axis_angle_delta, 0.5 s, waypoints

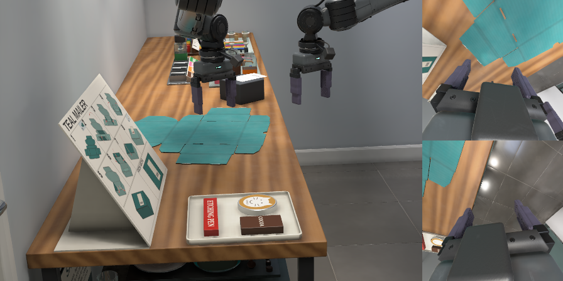R 96 -32 141, 0 0 -100, 3 -100 0, 94. L 192 218 141, 0 0 -100, 3 -100 0, 94. Base. Camera -1243 1100 607, 81 -49 -32, -53 -85 -5

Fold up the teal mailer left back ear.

right position: 0.0 0.0 0.0; rotation: 0.36 0.93 -0.10 0.1
left position: 0.0 0.0 0.0; rotation: 0.97 -0.21 -0.13 0.1
base: 11.7 -1.5 18.2
